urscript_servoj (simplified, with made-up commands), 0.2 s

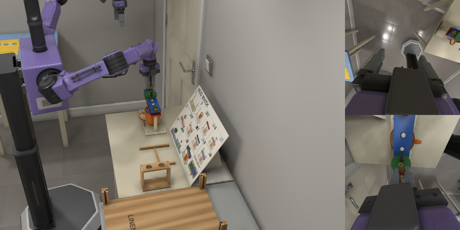R joints 117 17 59 79 -33 -90 159, 554 -69 216, -1 0 -100, -99 -15 1, 16. L joints 151 44 46 84 -8 -124 69, 499 311 433, 0 0 -100, 0 -100 0, 94. Torso joints 826. Base. Camera 35 -1701 1227, 30 76 -57, 93 -35 3
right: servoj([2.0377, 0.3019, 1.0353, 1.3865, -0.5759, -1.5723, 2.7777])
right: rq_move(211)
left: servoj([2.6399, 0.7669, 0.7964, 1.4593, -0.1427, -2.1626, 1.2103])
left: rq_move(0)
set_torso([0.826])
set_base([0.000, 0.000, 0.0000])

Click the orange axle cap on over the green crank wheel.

right: servoj([2.0069, 0.2853, 1.0123, 1.3779, -0.6153, -1.5104, 2.7650])
right: rq_move(255)
left: servoj([2.6422, 0.7673, 0.7963, 1.4623, -0.1412, -2.1628, 1.2125])
set_base([0.000, 0.000, 0.0002])
